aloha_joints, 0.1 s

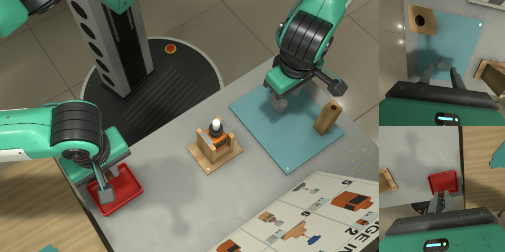R joints 124 90 -126 136 -91 88 -120, 365 -401 99, 0 1 -100, -26 -97 -1, 14. L joints 99 14 -107 99 -84 74 -112, 526 -24 68, 0 0 -100, -26 -97 0, 45. Torso joints 560. Camera 681 -475 856, -31 30 -90, 76 65 -4
[1.723, 0.248, -1.859, 1.729, -1.461, 1.299, -1.955, 0.41, 2.158, 1.577, -2.195, 2.367, -1.596, 1.543, -2.088, 0.13, 0.560]

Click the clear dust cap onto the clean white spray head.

[1.711, 0.247, -1.866, 1.726, -1.473, 1.290, -1.954, 0.41, 2.158, 1.576, -2.195, 2.366, -1.596, 1.543, -2.088, 0.00, 0.560]
